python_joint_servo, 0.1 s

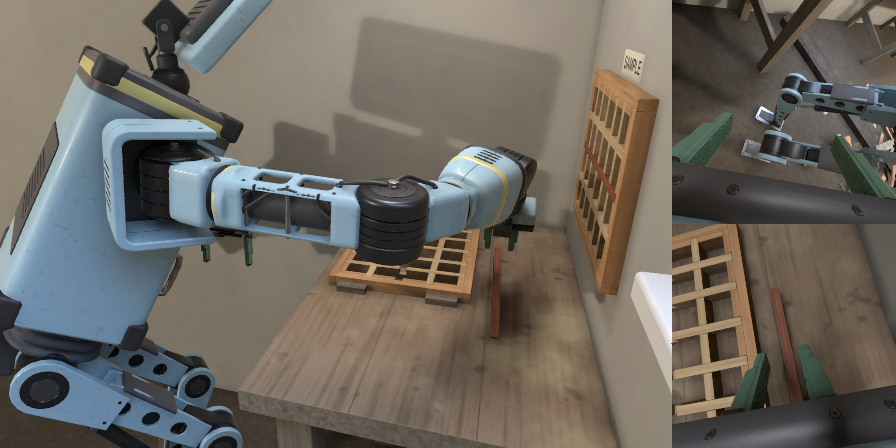R joints 115 53 -82 73 -82 63 -27, 674 -347 867, 36 35 -87, 69 -72 0, 34. L joints 18 36 -12 137 -105 92 -30, 247 146 729, -21 -67 -71, -91 -12 39, 110. Torso joints 338. Camera -56 -1015 1300, 43 82 -38, 88 -48 -2
right.servo_j([2.004, 0.917, -1.439, 1.279, -1.428, 1.106, -0.464])
right.gripper.move(0.034)
left.servo_j([0.312, 0.630, -0.204, 2.397, -1.837, 1.614, -0.528])
left.gripper.move(0.110)
torso.move(0.338)

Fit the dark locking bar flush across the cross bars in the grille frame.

right.servo_j([1.942, 0.962, -1.442, 1.313, -1.433, 1.053, -0.488])
left.servo_j([0.312, 0.630, -0.203, 2.396, -1.835, 1.613, -0.529])
